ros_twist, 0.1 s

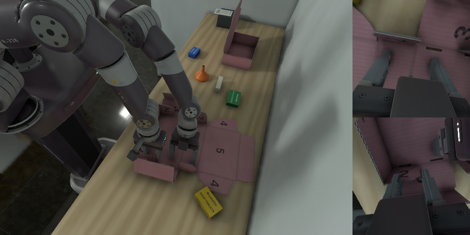R 399 -108 79, 0 0 -100, 100 -1 0, 40. L 502 -79 20, 0 -38 -93, -100 0 0, 74. Base. Camera 560 -401 714, -15 58 -80, 97 26 0

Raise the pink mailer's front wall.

right_twist: {linear: {x: -0.003, y: 0.000, z: 0.002}, angular: {x: 0.00, y: 0.00, z: 0.00}}
right_gripper: {position: 0.040}
left_twist: {linear: {x: -0.099, y: 0.128, z: 0.137}, angular: {x: -0.09, y: 0.07, z: -0.10}}
left_gripper: {position: 0.063}
cmd_vel: {linear: {x: 0.000, y: 0.000}, angular: {z: 0.00}}
